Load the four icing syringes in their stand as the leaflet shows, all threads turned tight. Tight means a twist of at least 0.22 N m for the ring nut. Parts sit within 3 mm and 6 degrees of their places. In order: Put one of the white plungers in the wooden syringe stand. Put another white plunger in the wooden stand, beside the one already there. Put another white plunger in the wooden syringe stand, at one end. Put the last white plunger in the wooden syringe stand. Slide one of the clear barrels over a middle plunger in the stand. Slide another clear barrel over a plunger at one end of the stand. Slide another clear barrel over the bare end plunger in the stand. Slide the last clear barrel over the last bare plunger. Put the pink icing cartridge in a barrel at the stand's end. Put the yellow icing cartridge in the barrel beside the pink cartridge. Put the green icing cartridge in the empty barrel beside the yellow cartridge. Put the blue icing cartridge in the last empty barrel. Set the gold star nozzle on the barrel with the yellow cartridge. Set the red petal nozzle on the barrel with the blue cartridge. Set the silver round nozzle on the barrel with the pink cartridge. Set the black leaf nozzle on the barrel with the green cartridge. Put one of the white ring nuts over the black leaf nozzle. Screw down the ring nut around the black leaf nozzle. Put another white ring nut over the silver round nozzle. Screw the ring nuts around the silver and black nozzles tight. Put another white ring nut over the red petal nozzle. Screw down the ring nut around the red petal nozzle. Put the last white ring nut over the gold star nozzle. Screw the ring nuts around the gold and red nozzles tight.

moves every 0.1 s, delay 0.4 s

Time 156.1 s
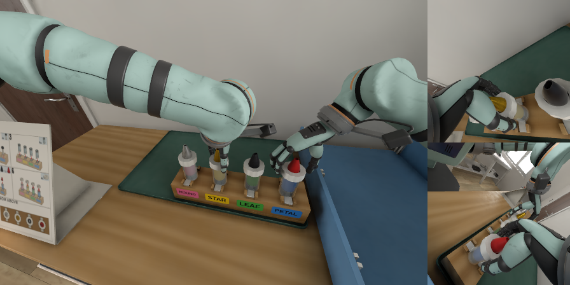C535 R541566315499600500400499499053t513507605i518572606m504572605e604550265 L498566327501600500534499406053t513494605i517428605m504428605e436496290 E514521

Rt502526495i499484497m500493498 Lt500491499i500505499m500503499
Rt503535490i499477495m500488497 Lt502477496i500513498m500507498
R499499499500501500500t502530492i499480496m500490498 L499499498500501500500t503467491i500520496m500511497
R499499499500516500500t502525494i499482497m500490498 L499499499500517500500t503471493i500518497m500509498
R500498499500538500500t501519496i500486498m500493499e517500484 L499499499500538500500t502475494m500511498
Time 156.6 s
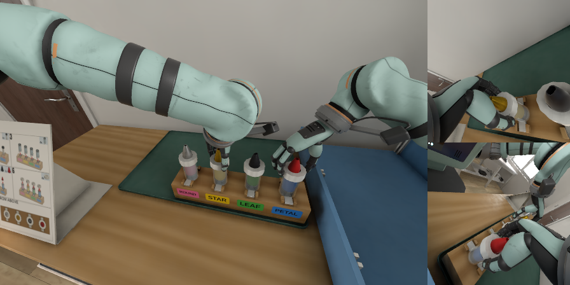C535 R541567316500600500400500498044t513512605i518568605m504567605e604550265 L498566327500600500536500407045t512490605i517432605m504433605e437496290 E514521

R499498499500550500500t501514498i500490499m500494500 L498499499500550500500t501481497i499514498m500508499
R499499499500553500500t501510499i500492500m500496500 L498499499500553500500t501486498i499511499m500506499
R499499498500553500500t501507500i499494500m500497500 L498499500500554499500t500490498i499508499m500505499
R500499498501554500500t501506500i499496500 L499499500500554499500t500493499i500506499m501504499
R500499499501554500500t502505500m500498500 L499499500500554499500t499495500i500505500m501503500
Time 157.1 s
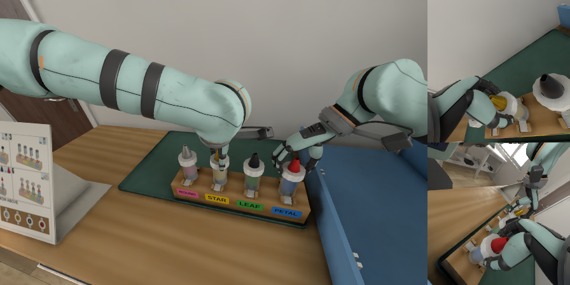C535 R541567316500600499406500535043t512512605i518568605m503567605e610549259 L498567327500600500500500400042t513488605i518432605m503434605e423504294 E514521

R499499498500553500500t502507499 L500499500499554499500t499494500i500504500
R499499498500553500500t502511498i500494499m501497499 L500499501499554499500t499491499i500505500
R499499499500554499500t502514498i500491499m501495499 L500499501500554499500t499487498i500508499m500504499
R499499499499554499500t502516498i500490499m500494499 L501499500500554499500t499486498m500505499e520523518
R498499499499553499500t502513498i499491499m500495499 L501500499499554499500t499489499
